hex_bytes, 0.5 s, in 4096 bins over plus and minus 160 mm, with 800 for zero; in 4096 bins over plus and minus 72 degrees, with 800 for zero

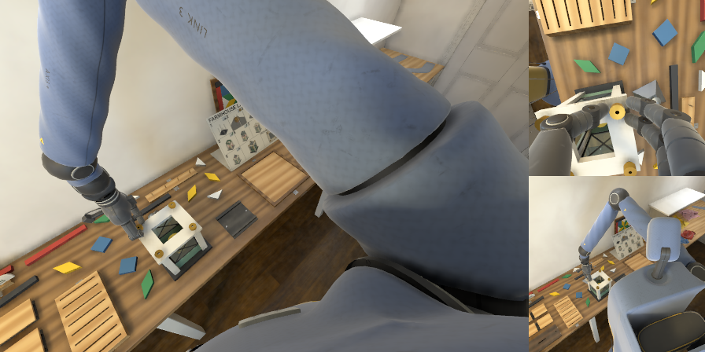R -434 695 345, 0 100 0, -54 0 84, 26, tips 0 -25 176, 15 24 178, -15 24 178. Base. Camera 902, 0 77 64, 100 0 0

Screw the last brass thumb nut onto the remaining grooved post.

7FD7F17E98027FE803E2A8008437FC8007BF7F98007B7800800800800
